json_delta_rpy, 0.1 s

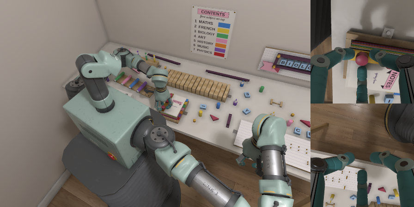R 236 -488 214, -1 0 -100, 11 99 0, 30, tips 0 -23 146, 20 12 147, -20 11 146. L 368 26 71, 0 0 -100, 65 76 0, 29, tips 0 22 147, 20 -11 147, -19 -12 147. Base. Camera -193 -453 996, 46 44 -77, 59 -80 -10

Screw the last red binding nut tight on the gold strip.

{}
